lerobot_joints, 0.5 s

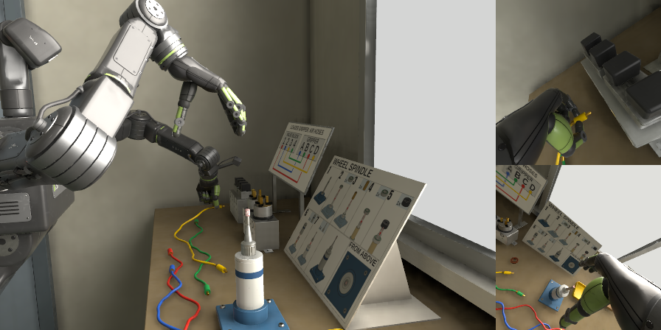R joints 99 55 -50 111 -99 111 -131, 432 -263 368, 0 0 -100, 100 0 0, 96, tips 15 -12 123, 21 106 124, 4 106 125, -13 107 122, -28 104 102. L joints 101 50 -121 91 -111 86 -42, 516 395 39, 10 -7 -99, 3 -100 7, 1, tips 18 -35 105, 18 -57 108, 6 -45 63, -10 -43 56, -22 -42 50. Torso joints 413. Base. Camera 352 -1050 418, 19 97 -15, 98 -20 -3
{"right_j1.pos": 99.1, "right_j2.pos": 55.3, "right_j3.pos": -49.6, "right_j4.pos": 111.3, "right_j5.pos": -99.1, "right_j6.pos": 111.0, "right_j7.pos": -131.2, "right_grip.pos": 100, "right_thumb_x.pos": 14.9, "right_thumb_y.pos": -12.0, "right_thumb_z.pos": 123.1, "right_index_x.pos": 21.1, "right_index_y.pos": 105.6, "right_index_z.pos": 124.2, "right_middle_x.pos": 3.9, "right_middle_y.pos": 106.3, "right_middle_z.pos": 125.3, "right_ring_x.pos": -12.6, "right_ring_y.pos": 106.7, "right_ring_z.pos": 121.6, "right_little_x.pos": -28.2, "right_little_y.pos": 104.3, "right_little_z.pos": 102.2, "left_j1.pos": 100.7, "left_j2.pos": 50.1, "left_j3.pos": -121.3, "left_j4.pos": 90.8, "left_j5.pos": -111.2, "left_j6.pos": 86.2, "left_j7.pos": -41.9, "left_grip.pos": 1, "left_thumb_x.pos": 17.9, "left_thumb_y.pos": -34.6, "left_thumb_z.pos": 105.4, "left_index_x.pos": 18.5, "left_index_y.pos": -57.2, "left_index_z.pos": 107.8, "left_middle_x.pos": 6.5, "left_middle_y.pos": -44.6, "left_middle_z.pos": 62.8, "left_ring_x.pos": -10.0, "left_ring_y.pos": -43.1, "left_ring_z.pos": 55.7, "left_little_x.pos": -21.8, "left_little_y.pos": -41.8, "left_little_z.pos": 50.5, "t1.pos": 413.3, "forward.pos": 0.0, "left.pos": 0.0, "turn_left.pos": 0.0}

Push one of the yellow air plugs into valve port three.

{"right_j1.pos": 99.2, "right_j2.pos": 55.3, "right_j3.pos": -49.6, "right_j4.pos": 111.3, "right_j5.pos": -99.1, "right_j6.pos": 111.0, "right_j7.pos": -131.2, "right_grip.pos": 100, "right_thumb_x.pos": 14.9, "right_thumb_y.pos": -12.0, "right_thumb_z.pos": 123.1, "right_index_x.pos": 21.1, "right_index_y.pos": 105.6, "right_index_z.pos": 124.3, "right_middle_x.pos": 3.9, "right_middle_y.pos": 106.3, "right_middle_z.pos": 125.3, "right_ring_x.pos": -12.6, "right_ring_y.pos": 106.7, "right_ring_z.pos": 121.6, "right_little_x.pos": -28.2, "right_little_y.pos": 104.3, "right_little_z.pos": 102.2, "left_j1.pos": 100.3, "left_j2.pos": 48.9, "left_j3.pos": -121.6, "left_j4.pos": 88.9, "left_j5.pos": -111.0, "left_j6.pos": 85.2, "left_j7.pos": -42.2, "left_grip.pos": 0, "left_thumb_x.pos": 18.5, "left_thumb_y.pos": -44.5, "left_thumb_z.pos": 100.3, "left_index_x.pos": 20.4, "left_index_y.pos": -46.5, "left_index_z.pos": 101.6, "left_middle_x.pos": 6.5, "left_middle_y.pos": -44.1, "left_middle_z.pos": 63.5, "left_ring_x.pos": -10.3, "left_ring_y.pos": -42.6, "left_ring_z.pos": 56.0, "left_little_x.pos": -21.2, "left_little_y.pos": -41.4, "left_little_z.pos": 50.8, "t1.pos": 413.1, "forward.pos": -0.1, "left.pos": 0.1, "turn_left.pos": 0.0}
